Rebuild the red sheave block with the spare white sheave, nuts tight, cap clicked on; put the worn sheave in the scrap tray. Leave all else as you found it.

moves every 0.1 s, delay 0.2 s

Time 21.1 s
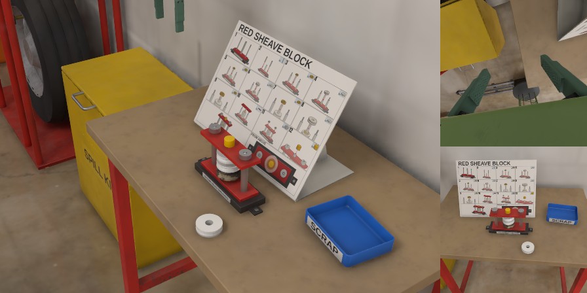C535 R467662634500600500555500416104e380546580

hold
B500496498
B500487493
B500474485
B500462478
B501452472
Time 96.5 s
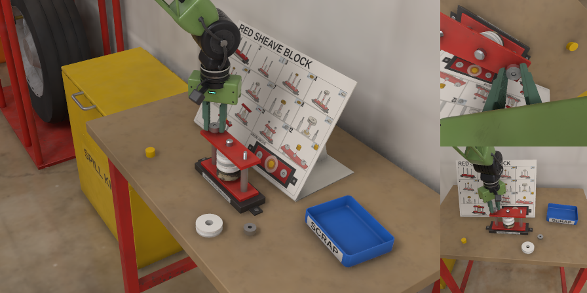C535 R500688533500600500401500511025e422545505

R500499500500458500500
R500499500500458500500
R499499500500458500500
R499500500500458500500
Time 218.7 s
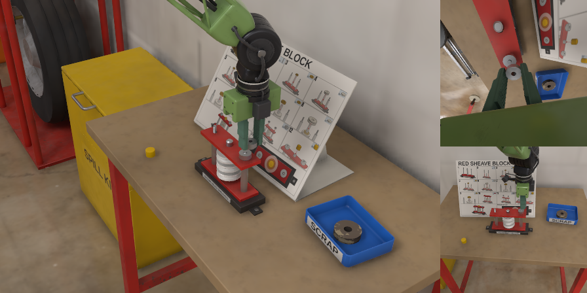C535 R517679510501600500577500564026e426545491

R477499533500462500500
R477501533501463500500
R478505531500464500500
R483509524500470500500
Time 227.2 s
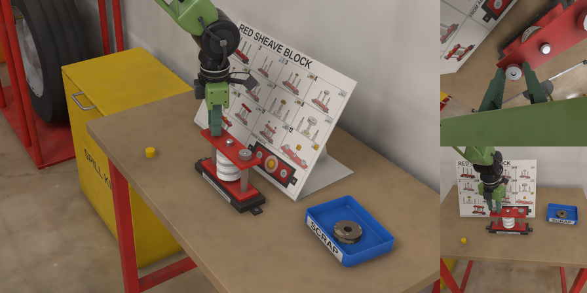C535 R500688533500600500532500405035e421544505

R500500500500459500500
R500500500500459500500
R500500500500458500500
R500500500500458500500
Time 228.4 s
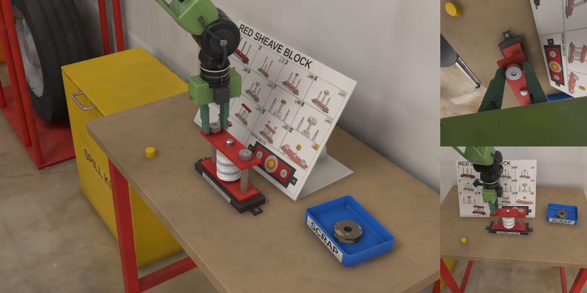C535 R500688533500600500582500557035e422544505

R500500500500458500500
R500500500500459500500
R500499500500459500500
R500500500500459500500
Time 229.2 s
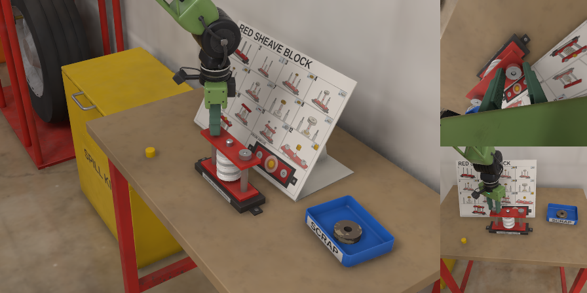C535 R500687533500600500493500600028e422544505

R500500500500538500500
R500500500500541500500
R500500500500541500500
R500500500500541500500
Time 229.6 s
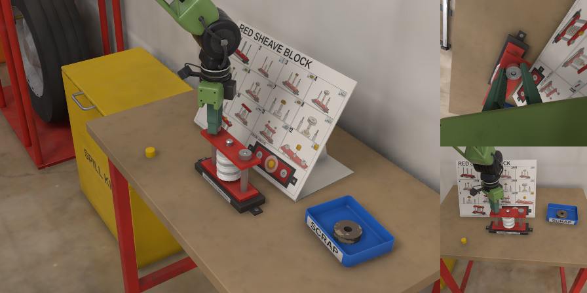C535 R500688533500600500541500591027e422544505

R500500500500541500500
R500500500500541500500
R500500500500541500500
R500500500500541500500
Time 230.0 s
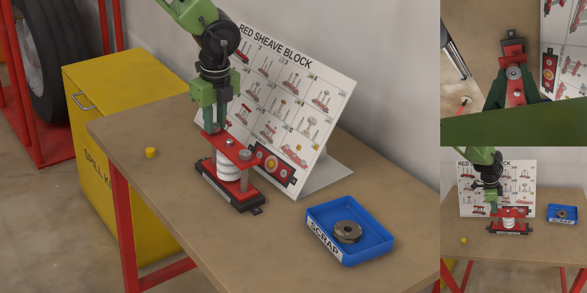C535 R500688533500600500586500551027e422544505

R500500500500540500500
R500500500500540500500
R500500500500541500500
R500500500500541500500
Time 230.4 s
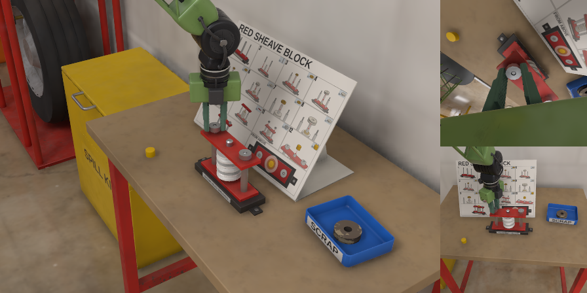C535 R500688533500600500600500494027e421544505

R500500500500541500500
R500500500500541500500
R500500500500541501500
R500500500500541501500
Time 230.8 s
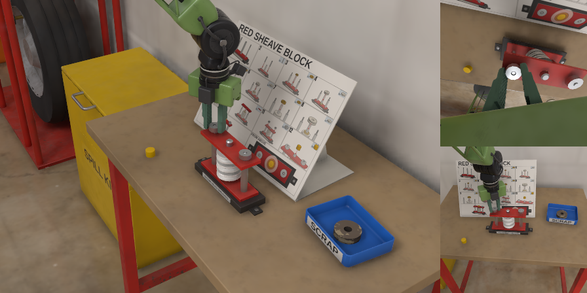C535 R500688533500600500573500432027e421544505

R500500500500541500500
R500500500500541500500
R500500500500541500500
R500500500500540500500
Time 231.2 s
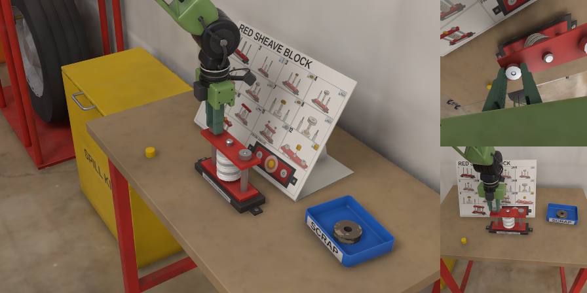C535 R500688533500600500528500404027e422544505

R500500500500540500500
R500500500500541500500
R500500500500541500500
R500500500500541500500
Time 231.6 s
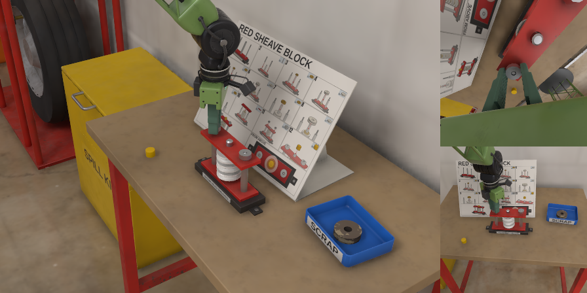C535 R500688533500600500469500405027e422544505

R500500500500541500500
R500500500500541500500
R500500500500541500500
R500500500500541500500
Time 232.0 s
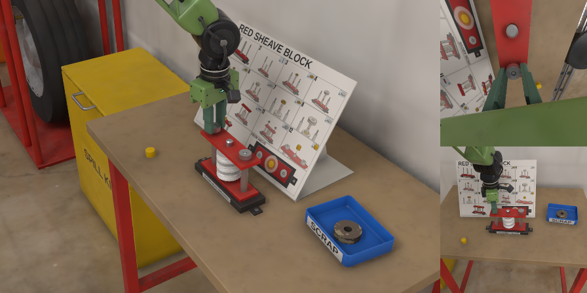C535 R500688533500600500420500440027e422544505

R500500500500541500500
R500500500500540500500
R500500500500540500500
R500500500500541500500
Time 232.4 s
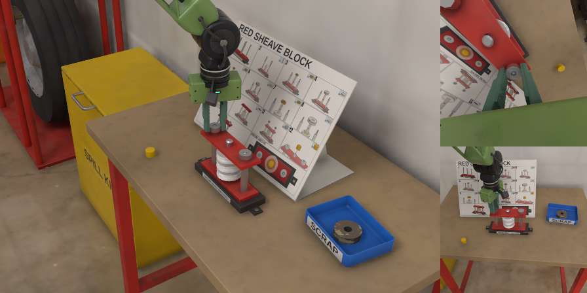C535 R500688533500600500400500503027e422544505

R500500500500541500500
R500500500500541500500
R500500500500541500500
R500500500500540500500
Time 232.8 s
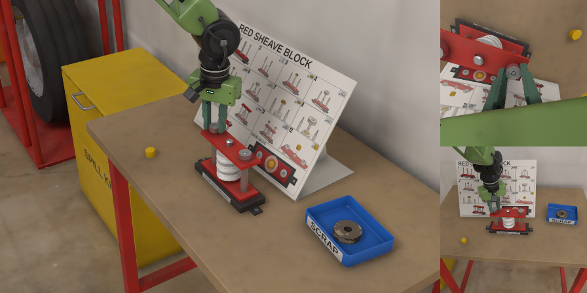C535 R500688533500600500416500554027e422544505

R500500500500529500500
R500500500500513500500
hold
hold
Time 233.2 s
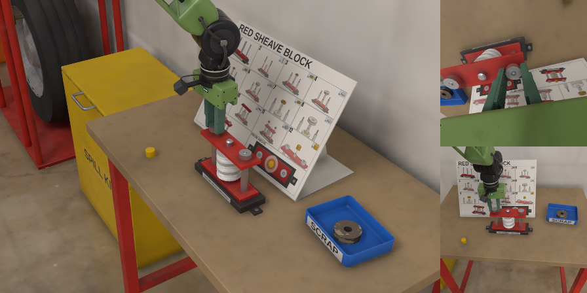C535 R500688533500600500445500583027e422544505

R500500500500483500510
R500500500500465500509
R500500500500458500500
R500500500500458500500
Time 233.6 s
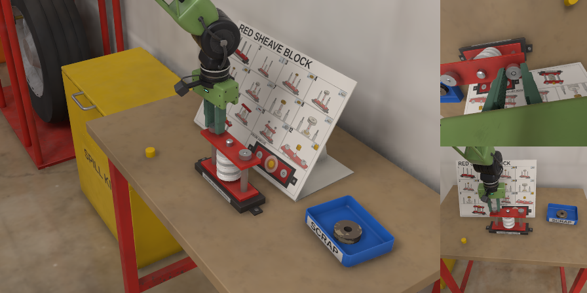C535 R500688533500600500426500567036e422544505

R500500500500459500500
R500500500500459500500
R500500500500459500500
R500500500500458500500
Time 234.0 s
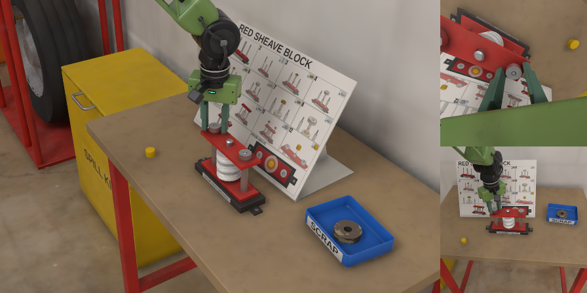C535 R500688533500600500400500504036e422544505

R500500500500458500500
R500500500500459500500
R500500500500459500500
R500500500500458500500
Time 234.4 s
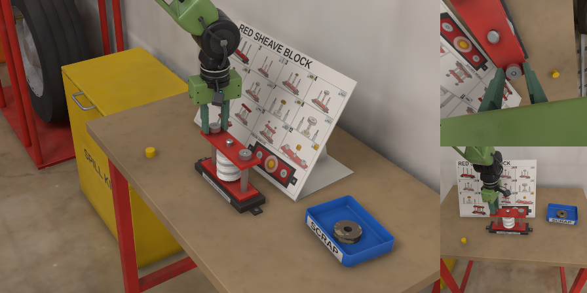C535 R500688533500600500412500452036e422544505

R500500500500458500500
R500500500500459500500
R500500500500459500500
R500500500500459500500
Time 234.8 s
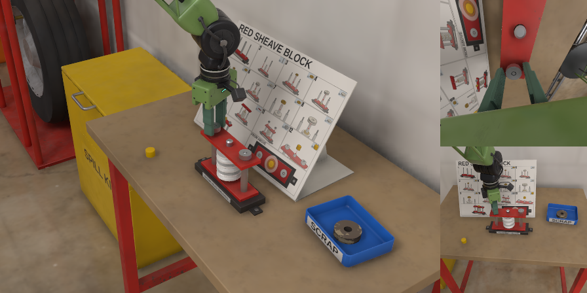C535 R500688533500600500456500410036e422544505

R500500500500459500500
R500500500500458500500
R500500500500458500500
R500500500500459500500
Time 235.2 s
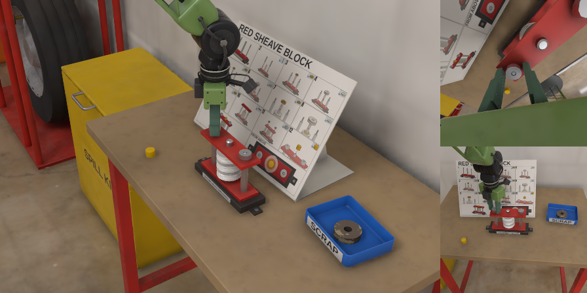C535 R500688533500600500517500401036e422544505

R500500500500459500500
R500500500500458500500
R500500500500458500500
R500500500500459500500
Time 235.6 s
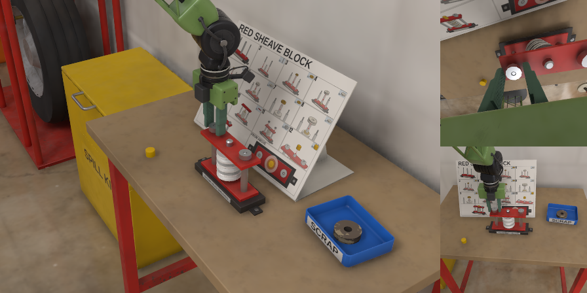C535 R500688533500600500571500429036e422544505

R500500500500459500500
R500500500500459500500
R499500500500458500500
R499500500500458500500
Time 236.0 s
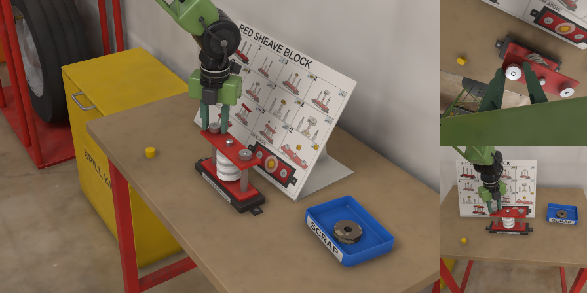C535 R500688533500600500599500483036e422545505

R500500500500459500500
R501500500500459499500
R500500500500458499500
R499500500500458500500
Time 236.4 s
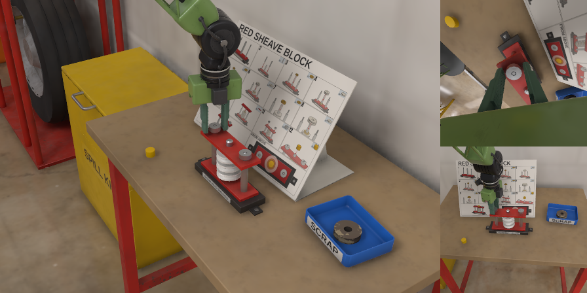C535 R500688533500600500590500543036e422544505

R500500500500459500500
R501500500500459500500
R500500500500459500500
R500500500500459500500
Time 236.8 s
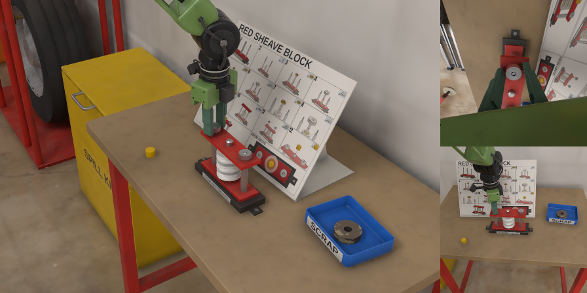C535 R500688533500600500548500588036e422544505

R500500500500458500500
R500500500500469500465
R500500500500489500500
R500500500500510500500
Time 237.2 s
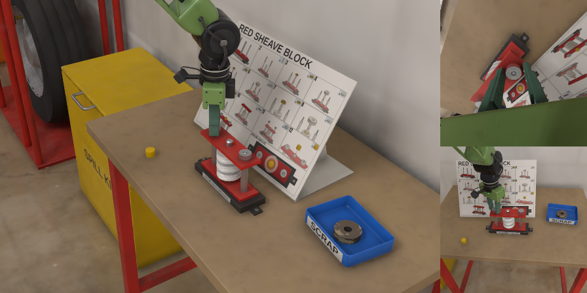C535 R500688533500600500493500600032e422544505

R500500500500528500500
R500500500500538500500
R500500500500541500500
R500500500500541500500
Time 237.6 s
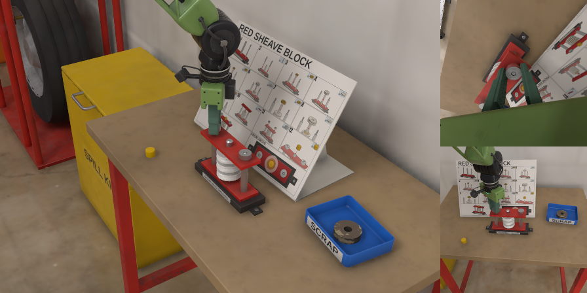C535 R500688533500600500527500596027e422545505

R500500500500540500500
R500500500500540500500
R500500500500541500500
R500500500500541500500
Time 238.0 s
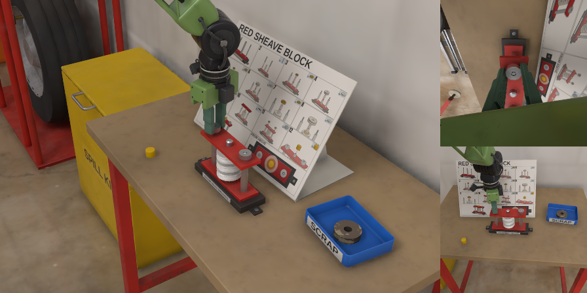C535 R500688533500600500577500564027e422545505

R500500500500541500500
R500500500500541500500
R500500500500541500500
R500500500500541500500
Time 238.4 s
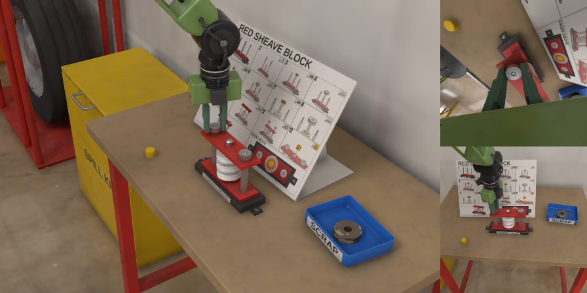C535 R500688533500600500600500509027e422545505

R500500500500541500500
R500500500500541500500
R500500500500541500500
R500500500500540500500
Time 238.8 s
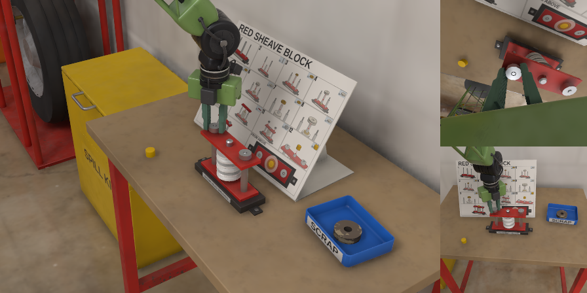C535 R500688533500600500583500443027e422545505

R500500500500540500500
R500499500500541500500
R500499500500541500500
R500499500500541500500
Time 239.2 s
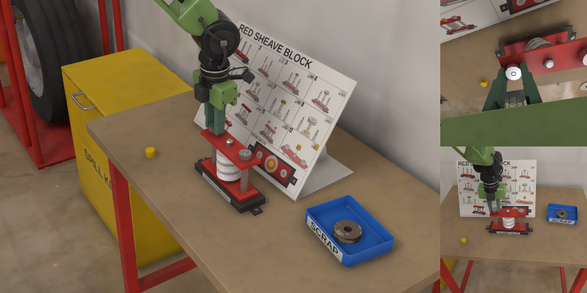C535 R500688533500600500543500410027e422545505

R500500500500541500500
R500500500500541500500
R500500500500541500500
R500500500500541500500
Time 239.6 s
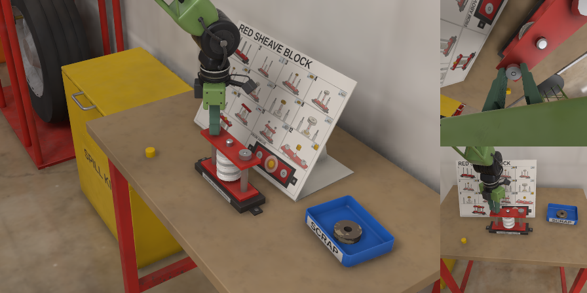C535 R500688533500600500476500403027e422545505

R500500500500541500500
R500500500500540500500
R500500500500540500500
R500500500500541500500
